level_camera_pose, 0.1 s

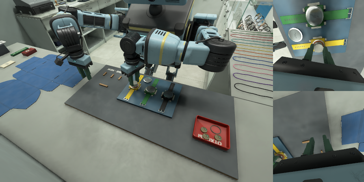R -286 405 519, 1 100 0, -90 1 44, 29. L -34 431 491, 0 100 0, -70 0 -71, 31. Base. Camera 493, -4 71 70, 100 5 0
R428601380501600500410501544029 L491608373500600500430500429031 B500500500

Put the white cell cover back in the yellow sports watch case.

L491610373500600500430500429028
